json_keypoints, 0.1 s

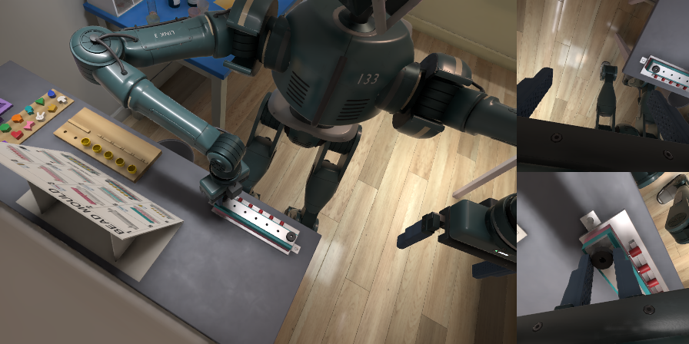R 338 -145 73, 1 1 -100, -88 48 0, 24. L 416 241 359, 0 1 -100, 0 -100 -1, 110. Base. Camera 635 -37 773, -50 -6 -86, -34 93 13
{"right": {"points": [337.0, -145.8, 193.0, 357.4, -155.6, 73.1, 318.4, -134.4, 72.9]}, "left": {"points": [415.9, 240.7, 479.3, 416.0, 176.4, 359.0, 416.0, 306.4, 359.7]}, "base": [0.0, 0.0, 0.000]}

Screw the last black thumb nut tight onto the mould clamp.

{"right": {"points": [336.8, -145.3, 193.0, 349.7, -160.3, 73.0, 326.1, -129.6, 72.9]}, "left": {"points": [415.9, 240.9, 479.0, 416.0, 176.6, 358.7, 416.0, 306.6, 359.4]}}
